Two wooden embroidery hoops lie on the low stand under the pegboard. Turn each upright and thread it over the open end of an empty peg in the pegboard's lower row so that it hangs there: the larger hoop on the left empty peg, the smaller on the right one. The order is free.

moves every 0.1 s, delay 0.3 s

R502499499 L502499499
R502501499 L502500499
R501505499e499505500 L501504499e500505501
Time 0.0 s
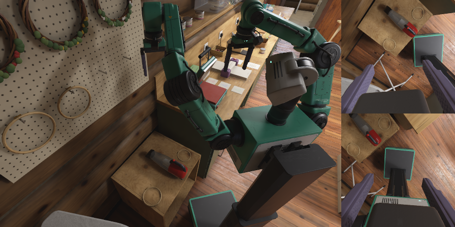C545 R569609424500600500598500520080e632580398 L482610417500600500598500520080e507585356

R501509499e499511500 L501509499e500511501
R502513499e499516500 L502514499e500516501
R502518499e500519501 L502518499e500519500
R502523499e501521501 L502522499e499521499
R502525499e502521501 L502524498e498522498
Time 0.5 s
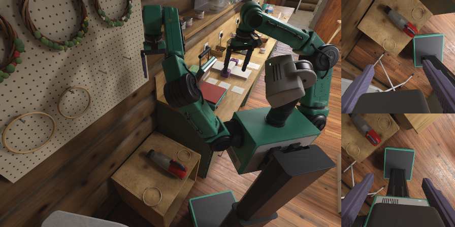C545 R569614424500600500598500520080e632583398 L482614417500600500598500520080e507589356

R502523498e501521501 L501522498e499521499
R501520498e500521501 L501520499e500520501
R501519499e499520501 L502519499e500520501
R502518499e499520500 L502518499e500520501
R502519499e499520500 L502519499e500520501
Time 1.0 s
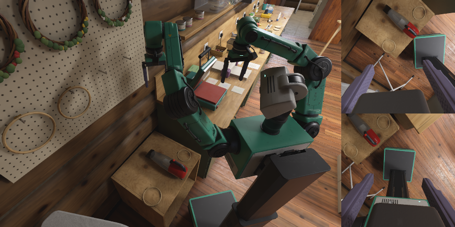C545 R569626424500600500598500520080e633595399 L482627416500600500598500520080e506600355

R501519499e499520500 L502518499e501520501
R501520499e500520501 L502519499e500520501
R502519499e500520501 L501519499e500520501
R502518499e499520500 L501518499e500520501
R501519499e499520500 L502519499e500520501
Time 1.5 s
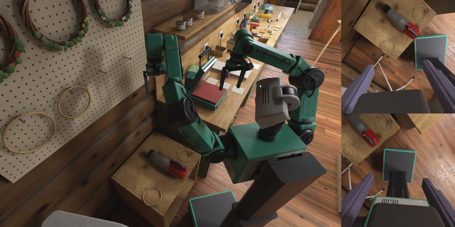C545 R569637424500600500598500520080e633606399 L482638417500600500598500520080e506611355

R501519499e499520500 L502519499e500520501
R502519499e500520501 L501519499e500520501
R502518499e500520500 L501517499e501520501
R502519499e499520500 L502517499e501520501
R501519499e499520500 L502518499e501520501
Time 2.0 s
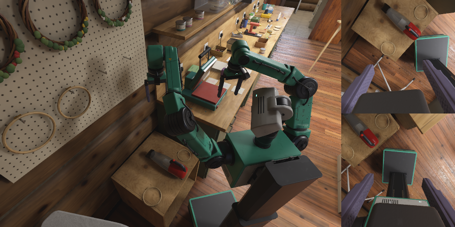C545 R569648424500600500598500520080e633617399 L482649417500600500598500520080e506622355

R501519499e499520501 L502519499e500520500
R501519499e500520501 L501519499e500520500
R502518499e500520500 L501518499e500520501
R502518499e499520500 L501518499e500520501
R502518499e499520500 L502518499e501520501
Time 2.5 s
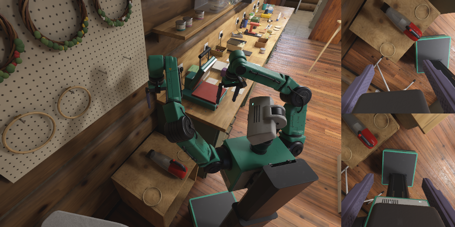C545 R569659424500600500598500520080e633627399 L482659417500600500598500520080e506633355

R501516499e497520499 L502515499e502519503
R501511499e496518499 L501511499e502516504
R502506499e498511500 L501506499e501510503
hold
hold
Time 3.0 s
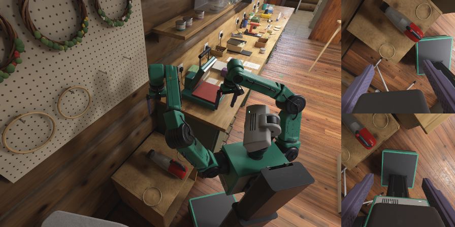C545 R569668424500600500598500520080e632638398 L482668417500600500598500520080e507643356

L497509497500500500460e491506495
R501500499 L491521495500499500460e483513489
L487532493500498500460e481516485
L486540491499498500471e482516482
L487545490e485515480
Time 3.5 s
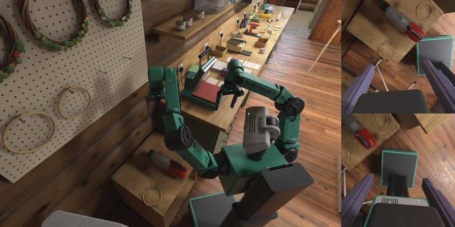C545 R570669424500600500598500520080e632639398 L480673416500600500598500520065e503647354

L489548488499498501500
L492550487499497501500
L494550487499498500500
L496550487498498500500e491518484
L498550486498498500500e496513485
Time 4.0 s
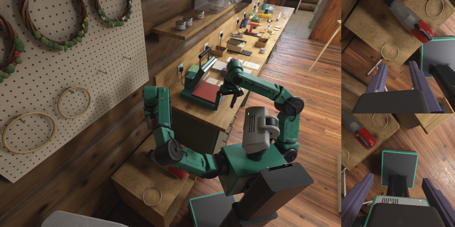C545 R569669424500600500598500520080e632639399 L473699410500600498597501525036e494657342

L500549485499498500500e498510485
L501549485499498500500e500506487
L502550484499497501500
L503550484499497501500
L504549484499498500500
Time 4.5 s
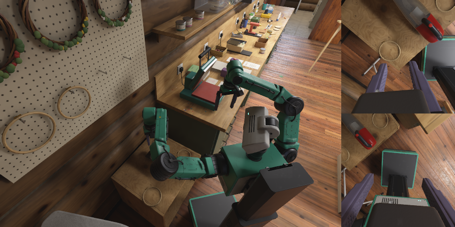C545 R569669424500600500598500520080e632639399 L471727403501600496596500528036e491664334

L505549484499498500500
L505549484
L506549484500499500500
L507549484500498500500
L506549484
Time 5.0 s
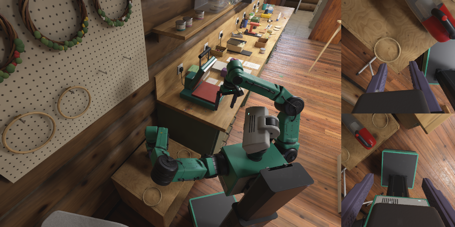C545 R569669424500600500598500520080e632639399 L473755395501600494595501532036e491665333

L507549484500499500500
L507549484500499500500
L506549484500498501500
L506548484
L506546484500499500500
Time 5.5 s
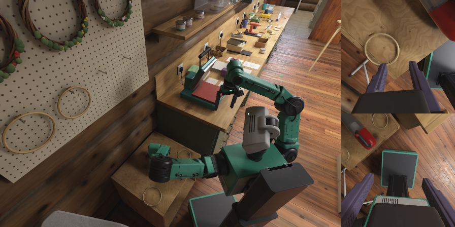C545 R569669424500600500598500520080e632639399 L476783386503600493594500534036e486672338

L505543486500499500500
L503537488
L503531490
L502523493
L501516495
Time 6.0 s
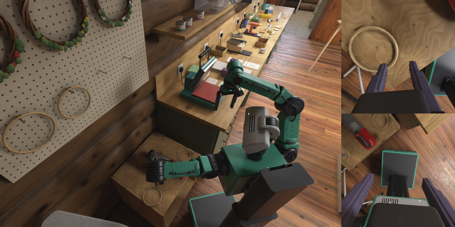C545 R569669424500600500598500520080e632639399 L479808378503600492593500536036e481686342

L500508497
hold
hold
L501499499500499500500
L501499499
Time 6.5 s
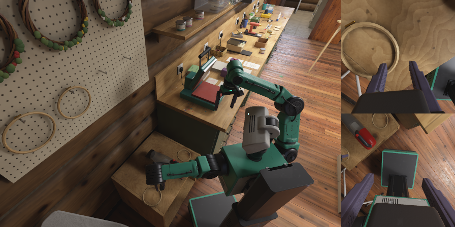C545 R569669424500600500598500520080e632639399 L479816376503600492593500536036e481692342

hold
hold
hold
L501498500
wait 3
L501507499
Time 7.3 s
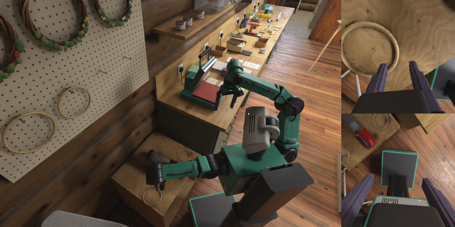C545 R569669424500600500598500520080e632639399 L479816376503600492593500537036e481692342

L502516499
L502521499
L501521500
L501518500
L501515499
L501511499
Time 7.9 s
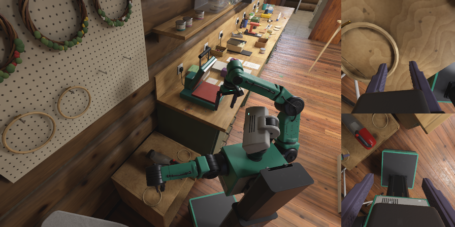C545 R569669424500600500598500520080e632639399 L480823376503600492593500537036e481700343

L501507500
L500503500
hold
hold
L501499499
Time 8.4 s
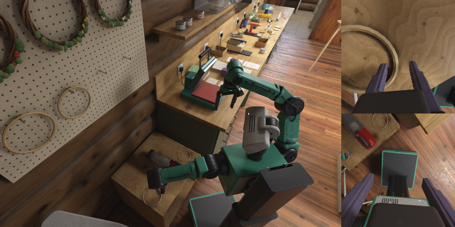C545 R569669424500600500598500520080e632639399 L480830376503600492593500537036e481706344

L501499499500500500464
hold
hold
hold
hold
hold
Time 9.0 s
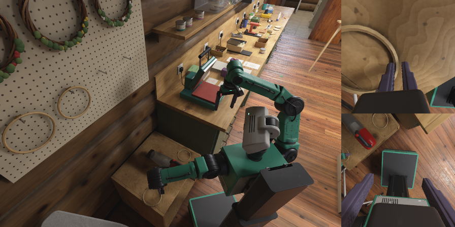C545 R569669424500600500598500520080e632639399 L480830376503600492593500537000e481706343

L501499500500500500536
hold
hold
hold
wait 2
L500501500
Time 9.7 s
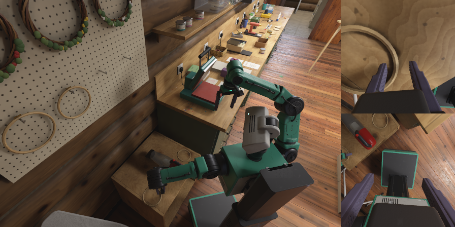C545 R569669424500600500598500520080e632639399 L480830376503600492593500537036e481706344

L500505501
L500507501
L500506501
L500504501
hold
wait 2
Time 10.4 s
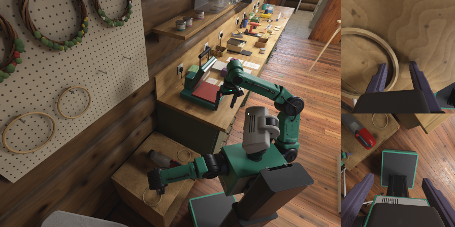C545 R569669424500600500598500520080e632639399 L480833377503600492593500537036e482709344

L501499500500500501464
hold
L501499499
hold
hold
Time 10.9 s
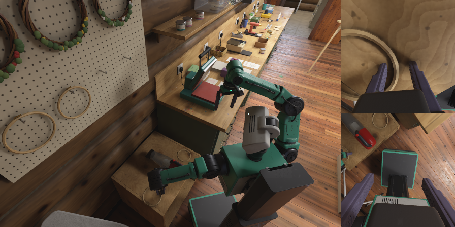C545 R569669424500600500598500520080e632639399 L480834377503600492593501537030e482710344

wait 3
L500488500
L499475502
L497464505500501502500
L496457509499501504500
L494452513498501506500
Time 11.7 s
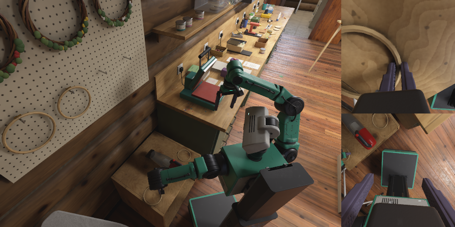C545 R569669424500600500598500520080e632639399 L479830377502600492593501537008e481705344

L491451516498501508500
L489451519498501509500
L488451521498502509500
L488452522498502509500
L487452523498502509500
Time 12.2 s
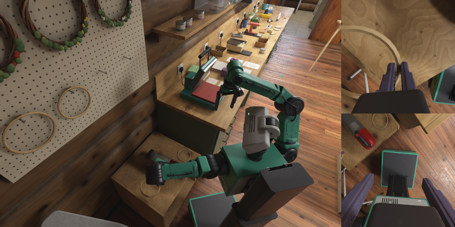C545 R569669424500600500598500520080e632639399 L475806384491599490593512535008e481688342

L486452523499503510500
L487452523499503510500
L487451523499503511500
L487451523500504511500
L486451523501504511500
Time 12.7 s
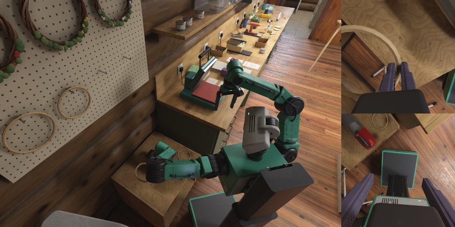C545 R569669424500600500598500520080e632639399 L468780396474596489591529530008e483680341

L486450522501505512500
L487449521502505512500
L487448520503505512500
L487448519503505513500
L487448518504506513500
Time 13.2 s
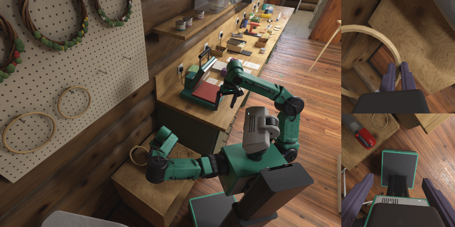C545 R569669424500600500598500520080e632639399 L461754409454588493585547524008e483680341

L487447517505506513500
L488446516505506514500
L489446515506506514500
L489445514507506514500
L489444512508506515500
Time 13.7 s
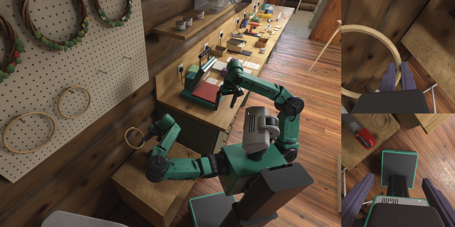C545 R569669424500600500598500520080e632639399 L453725419434575505575564519008e482680342

L489444511508506515500
L489444511508507514500
L489444510508507514500
L489443509509506515500
L488444508510506515500e505492494
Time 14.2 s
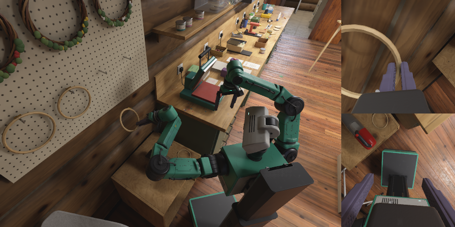C545 R569669424500600500598500520080e632639399 L447696426419554522558579521008e484675340

L488444507510506515500
L487444507509505514500
L486447507509505513500
L486451507508504512500
L487458506507503511500
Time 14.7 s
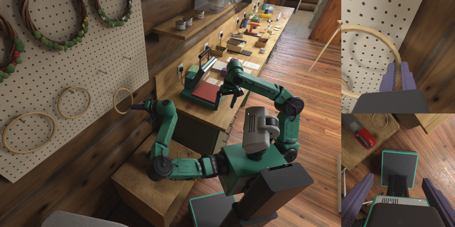C545 R569669424500600500598500520080e632639399 L440665431412526539539587530008e486671338

L489467505506503509500
L491476504
L494483503
L498491501
hold
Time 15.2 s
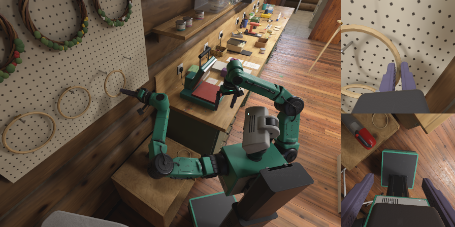C545 R569669424500600500598500520080e632639399 L432643435411505546524589539008e487669340

hold
hold
hold
hold
L502499498
hold
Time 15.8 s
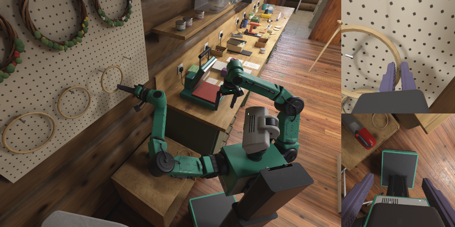C545 R569669424500600500598500520080e632639399 L430640436411504546524589539008e488667340

hold
L502499499
hold
L500499500
L492499505
L483500510
L478502513
L477504514
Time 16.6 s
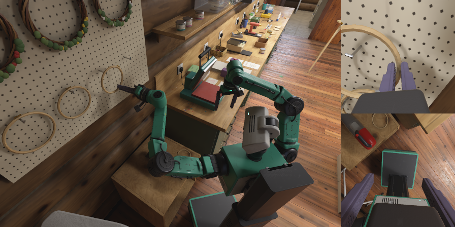C545 R569669424500600500598500520080e632639399 L430640436411504546524589539008e488667341

L484509510
L492513505501501501500
L497512501
L500509499
L501504499
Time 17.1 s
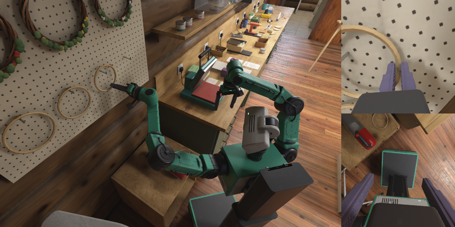C545 R569669425500600500598500520080e632639399 L419644443411504546524589539008e487666346

hold
hold
hold
L501500499500500500528
hold
